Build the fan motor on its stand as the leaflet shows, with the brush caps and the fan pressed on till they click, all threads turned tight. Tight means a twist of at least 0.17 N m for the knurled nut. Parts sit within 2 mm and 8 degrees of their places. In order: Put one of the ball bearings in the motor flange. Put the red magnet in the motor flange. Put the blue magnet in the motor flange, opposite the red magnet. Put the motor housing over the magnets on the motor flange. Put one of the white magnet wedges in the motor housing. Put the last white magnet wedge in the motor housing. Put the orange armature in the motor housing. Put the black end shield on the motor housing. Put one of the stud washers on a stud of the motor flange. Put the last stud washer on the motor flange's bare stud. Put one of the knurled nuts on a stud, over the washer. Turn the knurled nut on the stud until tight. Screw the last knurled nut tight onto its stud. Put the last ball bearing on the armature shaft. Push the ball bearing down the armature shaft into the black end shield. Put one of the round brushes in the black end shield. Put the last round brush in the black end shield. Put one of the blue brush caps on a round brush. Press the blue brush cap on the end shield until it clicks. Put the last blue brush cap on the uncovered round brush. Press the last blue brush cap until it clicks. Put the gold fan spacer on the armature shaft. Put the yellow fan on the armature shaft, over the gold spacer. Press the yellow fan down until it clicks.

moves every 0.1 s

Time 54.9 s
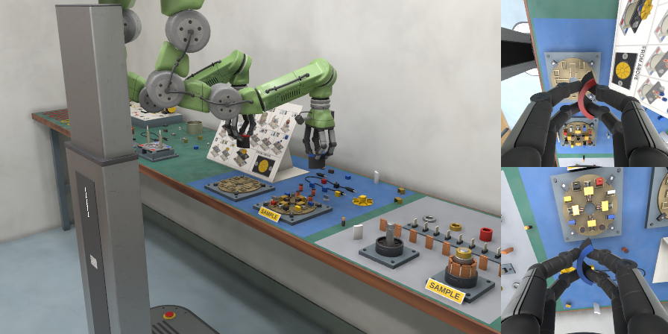C518 R550623650499600500445500583005t519488646i518509646m482508646r482487646e480575627 L487620701501600500578499562004t518510645i518490645m482490646r482511645e417584697

Ri501470482m501472483r501528485 Li499528483m499530482r499472484 B495570500
Ri501470482m501472483r501528485 Li499528483m499530482r499472484 B495572501
Ri501470482m501472483r501528485 Li499528484m499530482r499472485 B494574500
Ri501470482m501472483r501528485 Li499528484m499530482r499472485 B494575500
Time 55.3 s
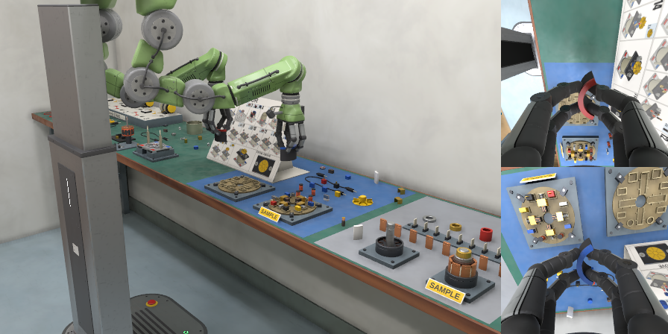C518 R529623672499600500445500583005t519488646i518509646m482508646r482487646e459576649 L466620723501600500578499562004t518510645i518490645m482490646r482511645e396584719

Ri501470482m501472483r501528485 Li499528484m499530482r499472484 B494575500
Ri501470482m501472483r501528485 Li499528484m499530482r499472484 B494574501
Ri501470482m501472483r501528485 Li499528484m499530482r499472485 B494573501
Ri501470482m501472483r502528485 Li499528484m499530482r499472485 B494573500
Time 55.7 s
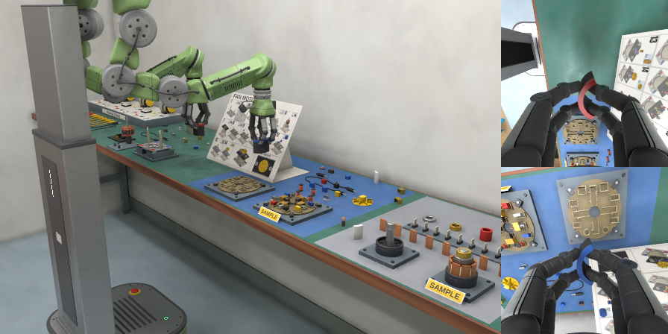C518 R509623692500600500444500583005t519488646i518509646m482508646r482487646e437576671 L446620743501600500578499562004t518510645i518490645m482490646r482511645e374584741

Ri501470482m501472483r502528485 Li499528484m499530482r499472485 B494572500
Ri501470482m502472483r502528485 Li499528484m499530482r499472484 B495569500
Ri502470482m502472483r502528485 Li499528484m499530482r499472484 B495566500
Ri502470482m502472483r502528485 Li499528484m499530482r499472484 B495563500
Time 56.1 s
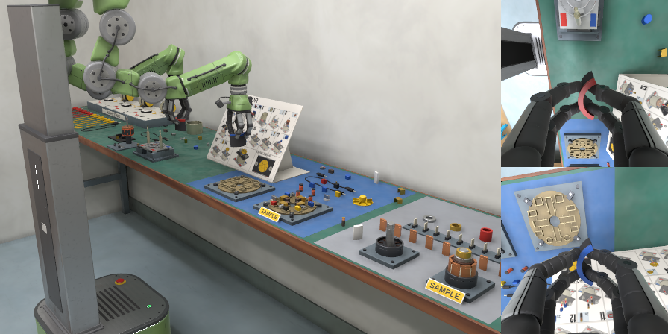C518 R486623715500600500444500583005t519488646i518509646m482508646r482487646e416576692 L423620767501600500578499562004t518510645i518490645m482490646r482511645e353584762

Ri502470482m502472483r502528485 Li499528484m499530482r499472485 B495560501
Ri502470482m502472483r502528485 Li499528484m499530482r498472485 B496556501
Ri502470482m502472483r502528485 Li499528484m499530482r498472485 B496551500
Ri502470482m502472483r502528485 Li498528484m499530482r498472484 B496547500
